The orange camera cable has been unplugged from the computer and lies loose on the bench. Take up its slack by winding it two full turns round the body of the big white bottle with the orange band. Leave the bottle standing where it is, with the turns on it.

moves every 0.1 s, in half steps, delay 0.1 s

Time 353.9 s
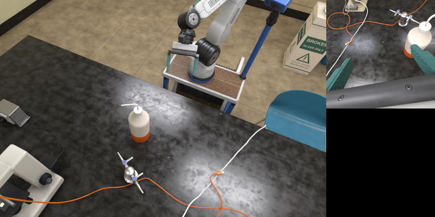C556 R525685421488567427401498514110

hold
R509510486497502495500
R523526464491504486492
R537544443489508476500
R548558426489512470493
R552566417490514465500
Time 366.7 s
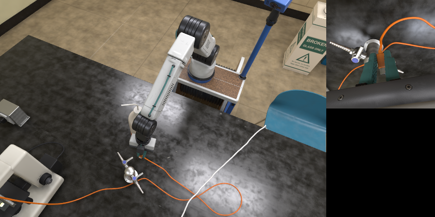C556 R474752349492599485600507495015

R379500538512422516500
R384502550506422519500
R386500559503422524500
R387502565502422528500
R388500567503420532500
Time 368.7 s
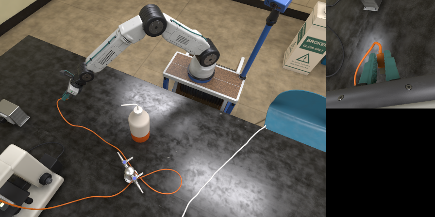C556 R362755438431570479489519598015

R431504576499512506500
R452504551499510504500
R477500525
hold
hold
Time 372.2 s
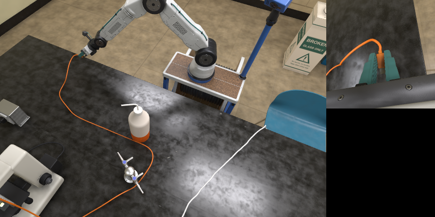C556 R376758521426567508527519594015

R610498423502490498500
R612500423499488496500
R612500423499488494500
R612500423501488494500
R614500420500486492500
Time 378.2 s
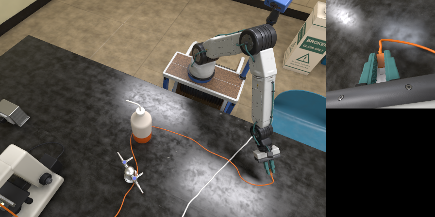C556 R637767333528566430404521481015

R354486505502524500500
R352488505502524502500
R351488503504526501500
R351488503506526501500
R351490503506526501500
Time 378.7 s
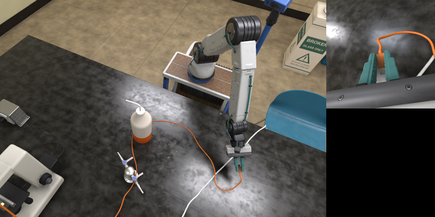C556 R596764334512568428402521504015

R351490501508528500500
R351492500510528500500
R352492499512528499500
R361494499515526501500
R406496500510518500500
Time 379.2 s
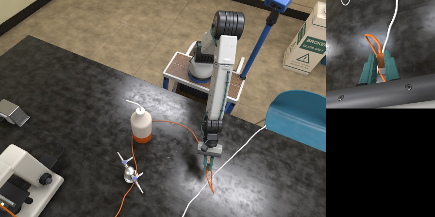C556 R556762334495575434407520530015

R455498500504508499500
R475498499502504502500
R479500498504504501500
R482500500504504499500
R480500500502504500500
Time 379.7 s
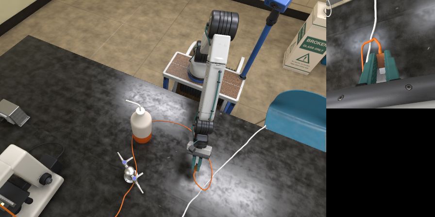C556 R547761334491578438409519537015

R478498501502504500500
R480498500
R480500500502504500500
R478500501504504499500
R480500500504504499500
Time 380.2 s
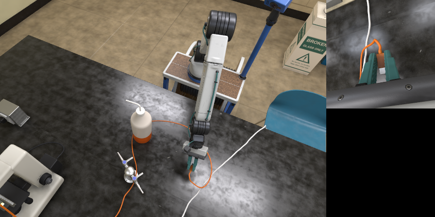C556 R541761334490579440410519540015

R480500500
R475498499502504502500
R475498499504504499500
R453500502508508498500
R403498507513516495500
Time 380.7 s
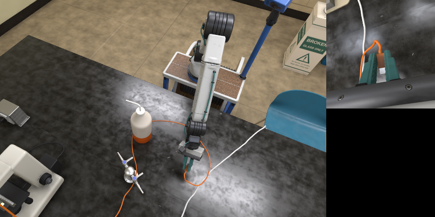C556 R534761334487582444413517546015

R366496513519522492500
R357494521523524491500
R357490529523526491500
R361480538521526491500
R365472546519526492500
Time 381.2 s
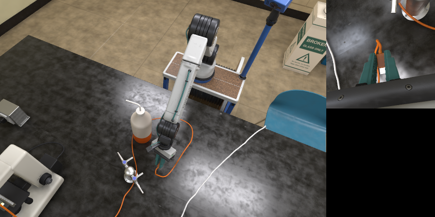C556 R495759340484592464427514567015

R368468551517526492500
R370478553514526491500
R370500551511524494500
R369520549507524494500
R368528551503526497500
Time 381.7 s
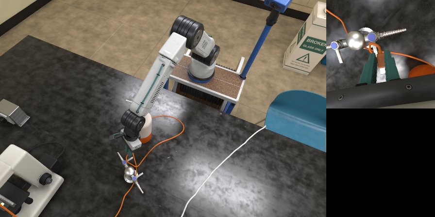C556 R459756354486597479446510584015

R366530553500526502500
R369522555499524504500
R370512563493522508500
R372506571488524513500
R378504578484524520500
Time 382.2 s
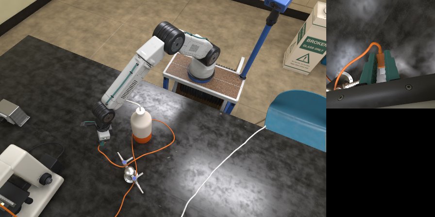C556 R422761371477595479467513593015

R384506587483522524500
R389506593481522527500
R392506599482522529500
R396506604484522528500
R398508606487522525500
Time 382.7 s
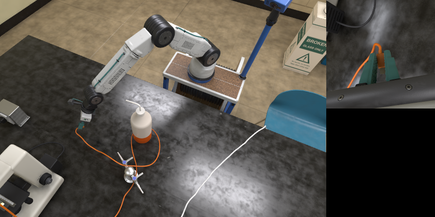C556 R391763397451582470483524596015

R398510608490522521500
R398510608492522518500
R397512608493520516500
R395512609497520513500
R392514613498522511500
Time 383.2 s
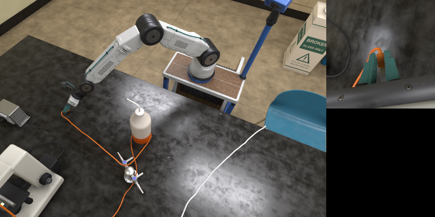C556 R363766425434571475497530595015

R390516614498520509500
R391518610497518507500
R392518607499518506500
R402516597499516504500
R422512576501512504500
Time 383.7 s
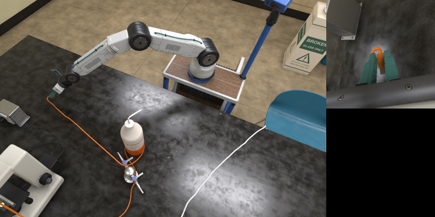C556 R334771452428568484510533594015

R449506550501510504500
R476504524
R491500508
hold
hold
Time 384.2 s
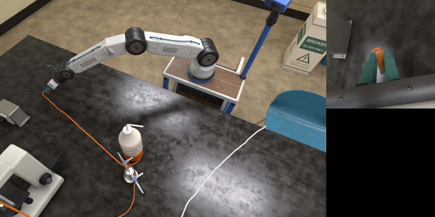C556 R328772459427567486513533594015

hold
hold
R515504484505498497500
R536512468507494494500
R546518457509492492500
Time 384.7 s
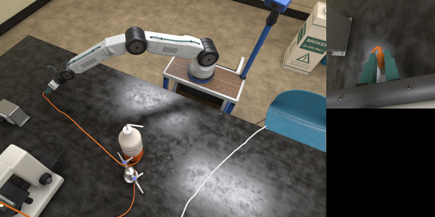C556 R331774456428569487511530595015

R549522453509490492500
R545520453507492492500
R539520463503494493500
R538522465503494493500
R534524468503494493500
